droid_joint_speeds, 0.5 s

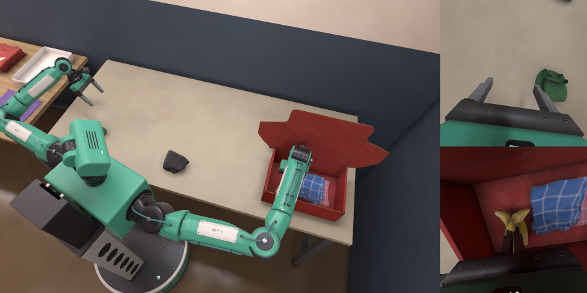R joints 117 75 -112 85 97 -95 -7, 552 -592 894, 0 0 -100, 27 -96 -1, 4. L joints 109 97 -91 113 121 -91 -53, 415 465 949, 12 -49 -87, -96 -26 1, 90. Torso joints 464. Base. Camera -82 -613 2019, 46 28 -84, 53 -85 1

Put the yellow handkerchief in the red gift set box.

[0.07, 0.01, -0.07, 0.13, 0.02, 0.01, 0.11, 1.00, 0.00, 0.00, 0.00, 0.00, 0.00, 0.00, 0.00, 0.18, -0.001, 0.000, 0.000, 0.000]
